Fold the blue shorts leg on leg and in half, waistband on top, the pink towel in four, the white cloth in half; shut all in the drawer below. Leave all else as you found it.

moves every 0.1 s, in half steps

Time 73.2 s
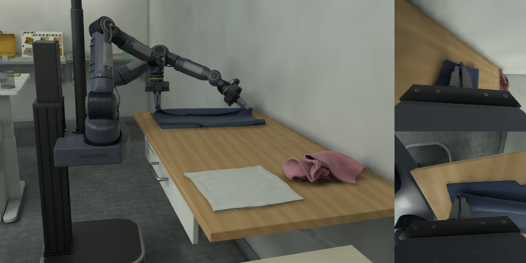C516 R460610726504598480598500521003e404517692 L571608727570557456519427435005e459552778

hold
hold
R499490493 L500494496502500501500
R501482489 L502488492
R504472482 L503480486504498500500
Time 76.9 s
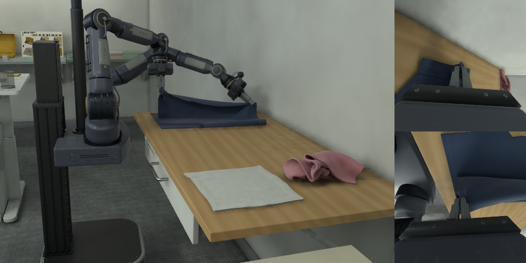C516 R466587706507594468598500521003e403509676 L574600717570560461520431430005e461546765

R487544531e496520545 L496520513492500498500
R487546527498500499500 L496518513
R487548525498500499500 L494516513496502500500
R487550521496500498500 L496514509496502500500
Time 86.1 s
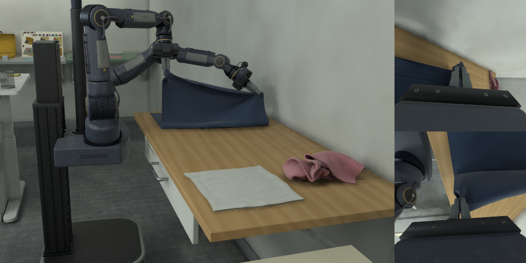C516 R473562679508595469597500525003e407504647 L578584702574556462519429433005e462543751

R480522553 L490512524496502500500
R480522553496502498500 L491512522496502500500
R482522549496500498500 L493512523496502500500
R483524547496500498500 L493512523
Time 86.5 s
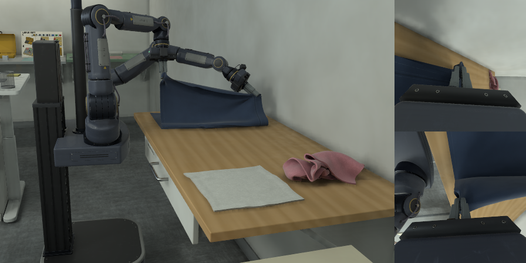C516 R469567690509594466597500525003e406504658 L576587707573555459519427435005e461543758

R483528547496500500500 L493514523496502500500
R485530544496500500500 L492516521
R486534542498500499500e491514549 L492518521497500501500
R485538539498500499500 L493516519497500501500
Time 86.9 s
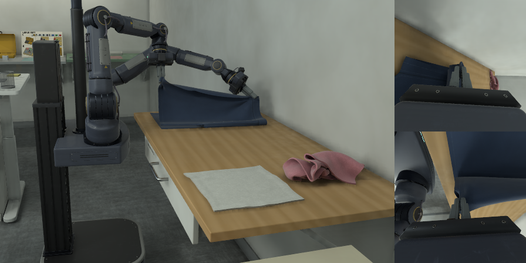C516 R467574700509592463597500525003e404507669 L575591712572554457518425436005e460544763

R485540539 L495518520496502500500
R488542538498500499500 L496520518
R487546534 L494522517
R487548530498500499500 L492520516497500501500
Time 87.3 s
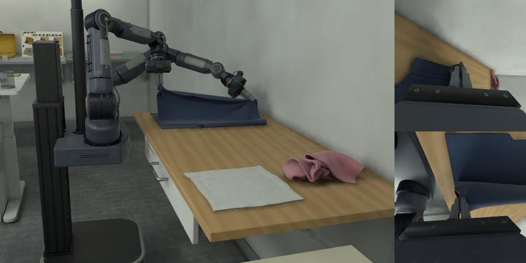C516 R464584708510592461597500525003e403510678 L574595716572554456518424437005e460547769

R489548526 L495520515
R490548524498502499500 L495524515
R491550522e497520541 L496524513498502499500
R490554520500500500500e497520541 L496522513
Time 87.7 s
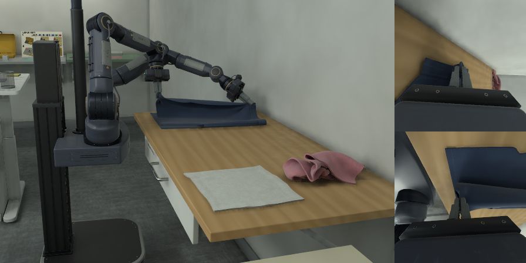C516 R463595714510591460597500524003e403514686 L573600719571553454518423438005e460549773

R491554518e500520536 L496522513
R494550513500500500500 L496520509500500500500
R496542509 L496518507
R496532504500500500500 L497514505
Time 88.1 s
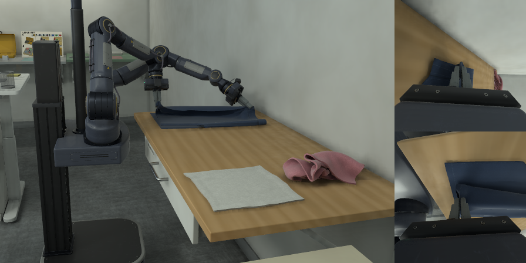C516 R462606717510591459597500525003e403518693 L572605722571553454517423438005e460552776

R496522503 L496510503499500502500
R497512501500500500500
L498500499
hold
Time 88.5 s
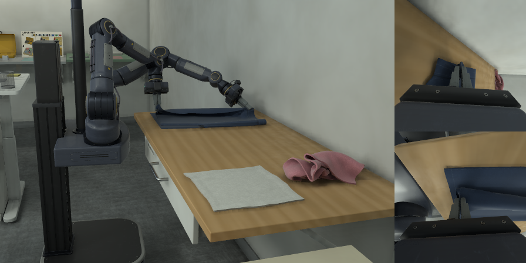C516 R461609718511591459597500525003e404519695 L572607723571554454518423439005e460553777

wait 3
L500498500500500500535
L498498504
hold
R496498498
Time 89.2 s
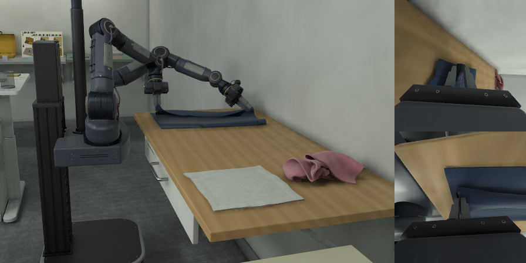C516 R461609718510591459597500525003e404519695 L572607723571554454518423439025e460553777

hold
hold
L497498501
L496500504
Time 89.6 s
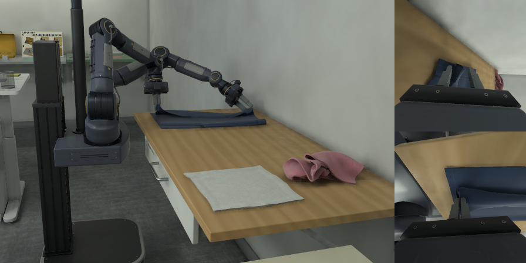C516 R461609718510591459597500525003e404519695 L572607723570554454518423439040e460553777

L493500514
L491498522
L489498530e489508530
L487500534
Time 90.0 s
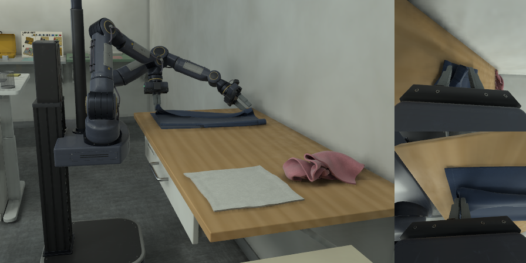C516 R461609718510591459597500525003e404518695 L571607728571554454518423439040e458553782

L485500535504500500500
L484496532506502501500
L483496534506500501500
L483496534505500503500
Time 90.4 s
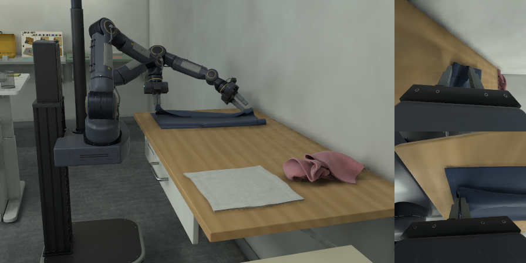C516 R461609718510591459597500525003e404518695 L567607736570555455518425436040e455552787

L481494533507500504500
L479492532508500502500
L478492531508500502500
L478490531508500502500
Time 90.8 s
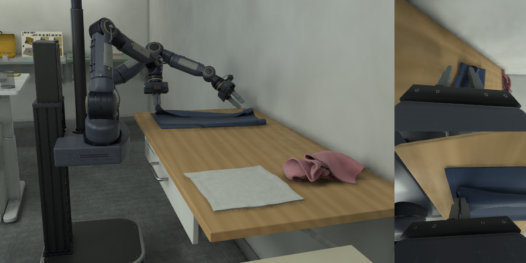C516 R461609718510591459597500525003e404518695 L563606744569559458520429432040e451548789

L478490527508500502500
L480490521505500503500
L485492517504500502500
L489494513504500502500
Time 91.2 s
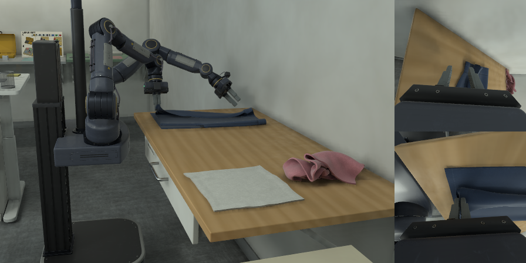C516 R461609718510591459597500525003e404518695 L559604749568562461521432429040e447545791

L494496504
hold
hold
hold
R498498499498500499500 L494494508503500499500
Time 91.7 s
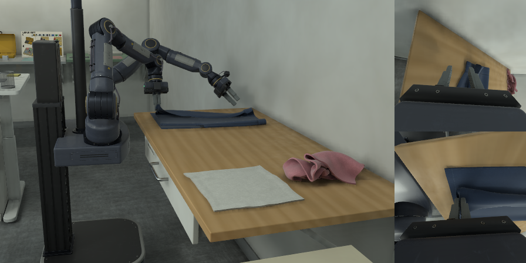C516 R461609718510591459597500525003e404518695 L559604750568562461521433429040e446544791

R498498499496502498500 L491490518504500500500
R497500501492502498500 L487486531506500501500
R497500501490502497500 L483484538508500502500
R497498501488502496500 L479480546512500504500
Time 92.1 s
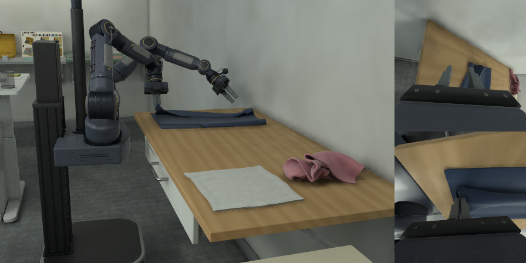C516 R461609718511588454597500524003e403520698 L556602756568564464521436426040e443542793

R497498501486502497500 L479482546513500504500
R496500503482500496500 L482482540512500504500
R496500503482502496500 L486484533508500502500
R496500503482502496500 L485484530508500502500
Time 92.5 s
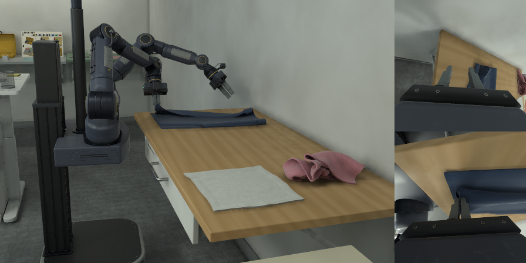C516 R461609719513582444597500523003e402525703 L553598766566569469523443421040e439538794

R498502504479502496500 L487486527507500504500
R498502504479502496500e496540536 L488488523505500503500
R498502504480502495500 L489490521506500501500
R496502503482500496500 L490490515506500501500
